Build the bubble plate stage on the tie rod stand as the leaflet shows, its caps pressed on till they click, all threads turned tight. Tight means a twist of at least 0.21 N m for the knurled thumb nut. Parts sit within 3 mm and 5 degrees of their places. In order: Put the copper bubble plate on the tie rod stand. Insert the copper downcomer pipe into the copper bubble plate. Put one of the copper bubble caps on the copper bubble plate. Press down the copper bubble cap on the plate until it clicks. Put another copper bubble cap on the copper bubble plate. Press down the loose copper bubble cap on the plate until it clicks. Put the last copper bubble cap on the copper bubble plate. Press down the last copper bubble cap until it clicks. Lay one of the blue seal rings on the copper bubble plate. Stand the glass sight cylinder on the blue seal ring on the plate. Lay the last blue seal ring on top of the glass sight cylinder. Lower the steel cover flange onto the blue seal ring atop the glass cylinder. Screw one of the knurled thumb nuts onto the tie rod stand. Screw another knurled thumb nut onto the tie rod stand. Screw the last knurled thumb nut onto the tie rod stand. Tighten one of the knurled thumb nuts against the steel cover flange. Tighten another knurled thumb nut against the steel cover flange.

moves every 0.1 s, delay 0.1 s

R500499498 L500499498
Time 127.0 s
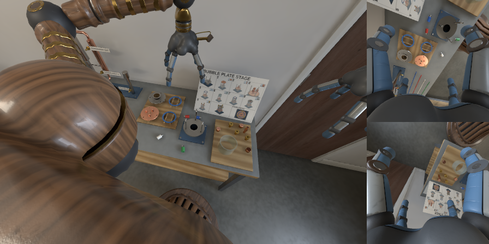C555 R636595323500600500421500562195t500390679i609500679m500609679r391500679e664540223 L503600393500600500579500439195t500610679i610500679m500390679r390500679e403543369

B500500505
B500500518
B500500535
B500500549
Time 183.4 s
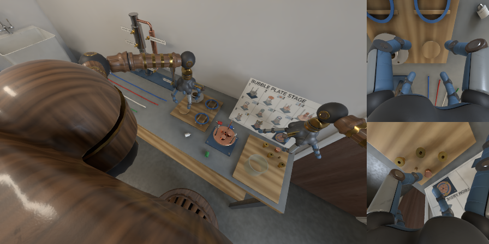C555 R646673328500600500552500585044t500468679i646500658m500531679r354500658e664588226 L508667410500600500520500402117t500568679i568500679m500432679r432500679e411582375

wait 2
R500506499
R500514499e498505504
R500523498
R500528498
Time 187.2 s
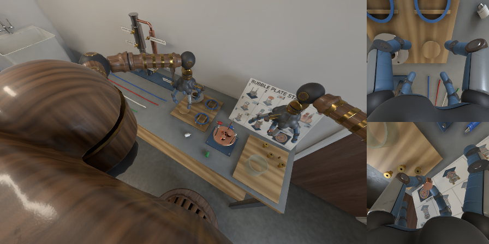C555 R621660348501600500556500583020t500480678i616500677m500520678r384500677e657582250 L508667410500600500520500402117t500568679i568500679m500432679r432500679e411582374

R446472516500501501500e482489536
R445473513500502501500e481491534
R442476509e480491533
R441478505501501500500e478491533
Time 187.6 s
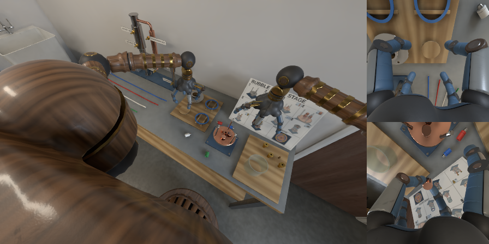C555 R596648354500600499558500582020t500480678i616500677m500520678r384500677e649576265 L509667410500600500520500402117t500568679i568500679m500432679r432500679e411582375

R440480500501502500500e478493530
R441482495e477495529
R448485494500501501500e479495525
R459491495500501501500
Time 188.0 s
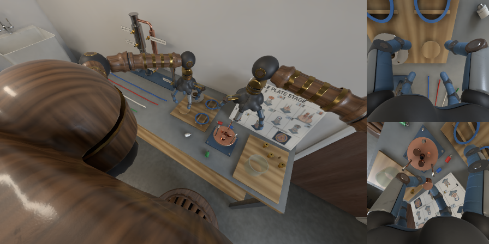C555 R570640354501600500560499580020t500480678i616500677m500520678r384500677e640573277 L509667410500600500520500402117t500568679i568500679m500432679r432500679e412582374

R474507496
R487525496500501501500
R496541498e495525501
R499549499e496527499
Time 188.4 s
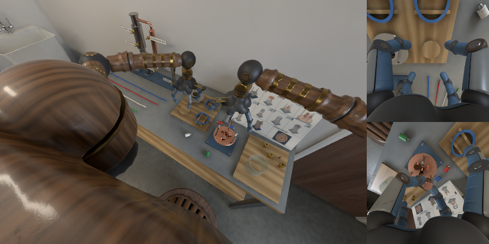C555 R563651353500600500561500579020t500480678i616500677m500520678r384500677e637579280 L509667410500600500520500402117t500568679i568500679m500432679r432500679e412582375

R500544498e496524499
R500533498e497518499
R500521498
R501513498
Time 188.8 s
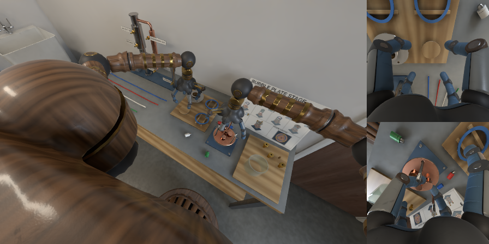C555 R563666353500600500561500579020t500480678i616500677m500520678r384500677e635587279 L509667410500600500520500402117t500568679i568500679m500432679r432500679e411582374

hold
R500501498
hold
hold
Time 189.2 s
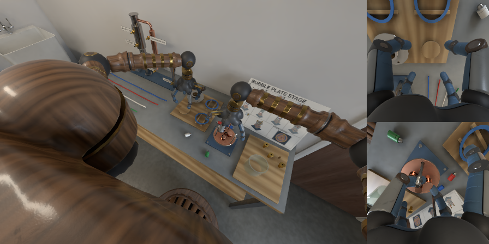C555 R563668353500600500561500579020t500480678i616500677m500520678r384500677e636588279 L509667410500600500520500402117t500568679i568500679m500432679r432500679e412582375

hold
R500502499
R500505500
R500507499
R500508499
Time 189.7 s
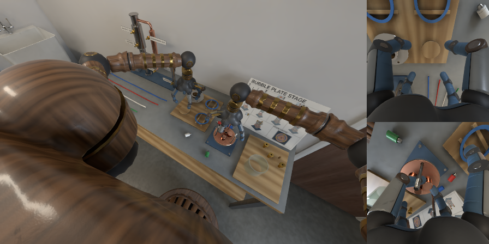C555 R563671353500600500561500579020t500480678i616500677m500520678r384500677e635590279 L509667410500600500520500402117t500568679i568500679m500432679r432500679e412582375

R500509499
R500508498
R500504498
hold
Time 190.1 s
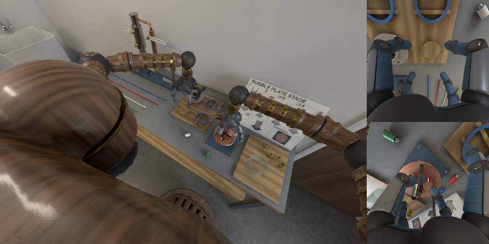C555 R563674353500600500561500579020t500480678i616500677m499520678r384500677e635592279 L509667410500600500520500402117t500568679i568500679m500432679r432500679e412582375

hold
R500500499t500507497m501490495
Rt500502499m500497498
Rt500499500m500501500
Rt500499500m500501500
Rt500498500m500502500
hold
R500498498
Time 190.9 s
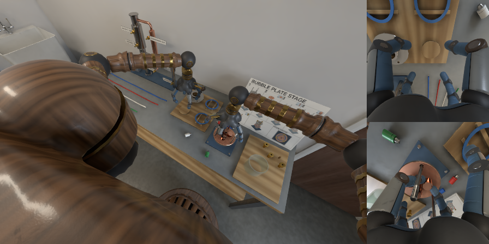C555 R563674354500600500561500579025t500478678i616500677m499522678r384500677e635592279 L509667410500600500520500402117t500568679i568500679m500432679r432500679e412582375

R500492498i502500499r498500499
R501487498t500499500i515500492m500501500r485500492
R501486498i516500491r484500491e500491503
R500488499i517500490r483500490
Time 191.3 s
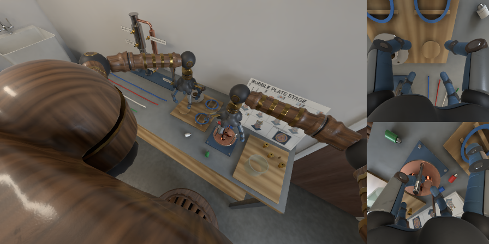C555 R563670353500600500561500579027t500476678i627500671m499523678r373500671e635589279 L509667410500600500520500402117t500568679i568500679m500432679r432500679e412582375

R500492499i514500490m501501501r486500490
Ri512500491r488500491
Rt500499500i509500493r491500493
Ri506500495r494500495
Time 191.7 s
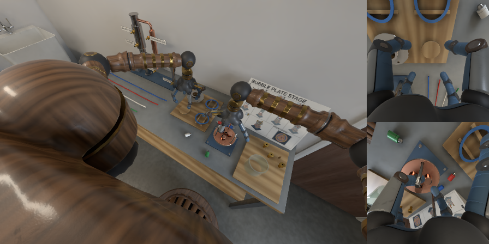C555 R563668353500600500561500579029t500476678i641500662m500524679r359500662e636588279 L509667410500600500520500402117t500568679i568500679m500432679r432500679e412582375

Rt500502501i504500497m500497500r496500497
Rt500504501m500494500
Rt500504500
Rt500506500m500494500
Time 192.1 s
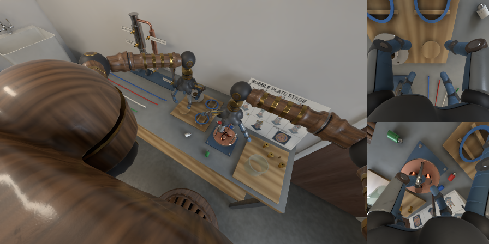C555 R563668353500600500561500579021t500479679i647500657m500520679r353500657e635588279 L509667410500600500520500402117t500568679i568500679m500432679r432500679e412582375

Rt500505500m500494500
Rt500505500m500494500
Rt500506499m500493499
Rt500506500m500493499
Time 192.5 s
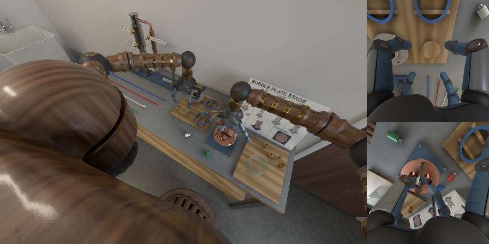C555 R563668353500600500561500579008t500486679i646500657m500514680r354500657e635588279 L509667410500600500520500402117t500568679i568500679m500432679r432500679e412582375

Rt500505500m500494499
Rt500505500m500494500
Rt500502499m500499499
R500501499t500508495i498500502m500488493r502500502
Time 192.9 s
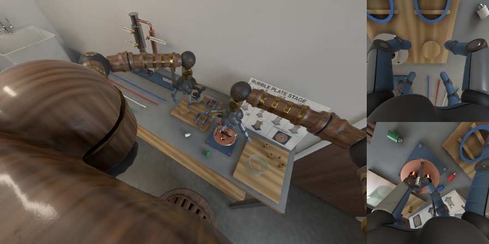C555 R563668353500600500561500579000t500491679i646500657m500508680r354500657e635588279 L509667410500600500520500402117t500568679i568500679m500432679r432500679e412582375

R500504499t500519488i495500504m500473481r505500504
R500506498t500522486i491500508m500469477r509500508
R500506498t500515491i492500506m500478485
R500509498t500523484i492500506m500466474r508500506
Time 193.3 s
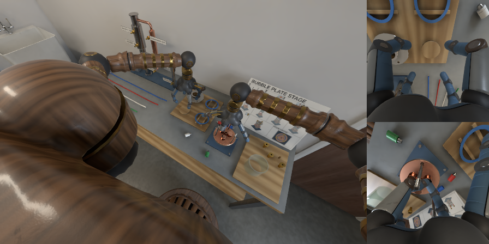C555 R563669354500600500561500579000t500493678i639500664m500506678r361500664e635589279 L509667410500600500520500402117t500568679i568500679m500432679r432500679e412582375

R500512498t500528479i492500506m500459465r508500506
R500515498i492500505r508500506
R500517498i492500505r508500505
Ri493500505r504500503
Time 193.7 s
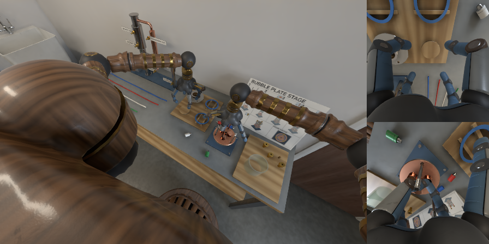C555 R563670355500600501561499579000t500494678i628500671m500506678r370500671e635590280 L509667411500600500520500402117t500568679i568500679m500432679r432500679e412583376

Ri492500504
Ri495500503r502500501
Ri500500499r500500499
R500516498i498500501
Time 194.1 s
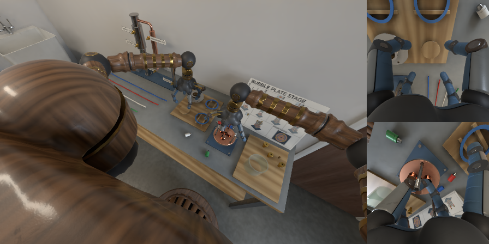C555 R563670355500600500561500579000t500493678i622500674m500506678r376500674e635590280 L509667411500600500520500402117t500568679i568500679m500432679r432500679e412583376

R500509498
R500498498i495500502e500496501
R500478498i497500501e501485503
R500458498i498500501e503477503
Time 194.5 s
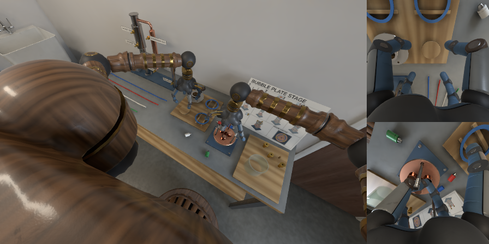C555 R563668353500600500561500579000t500493678i619500676m500506678r377500675e635589279 L509667410500600500520500402117t500568679i568500679m500432679r432500679e412582375

R500452497t500528479i497500501
R500458497
R500470499
R500483499
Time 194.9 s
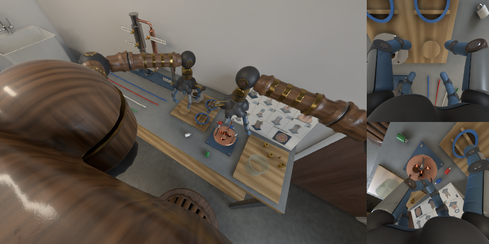C555 R563648354500600501561500579000t500493678i615500677m500506678r377500675e637578280 L509666410500600500520500402117t500568679i568500679m500432679r432500679e412582375

R500493499
Rt500525481i497500501m500463468r496500497
Rt500519486i491500503m500470477r499500500
R500499498t500513490i491500503m500479484r501500501
